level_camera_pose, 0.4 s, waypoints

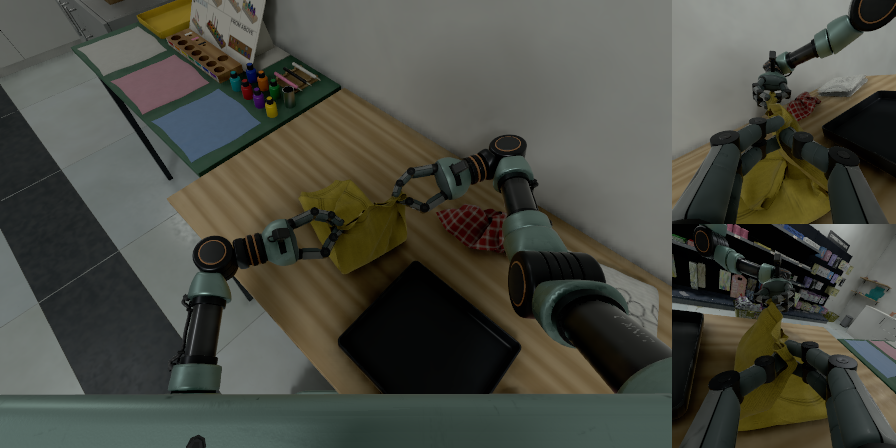R 137 545 414, -93 25 -26, -34 -40 85, 0, tips 0 -5 142, 12 7 145, -12 8 145. L 3 545 335, 94 8 34, 29 36 -89, 0, tips 0 4 141, 12 -8 145, -12 -7 145. Base. Head 0 57. Camera 1498, 0 84 54, 100 0 0
R534636353407525474466460585000t500500500i500500500m500500500 L501636334594508534529536411000t500500500i500500500m500500500 B500500500 E500500

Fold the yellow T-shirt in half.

R535636353406524474466460585000t500517490i500483492m500484492 L501636333594508534528537412000t500484490i500516492m500515493 B567537500
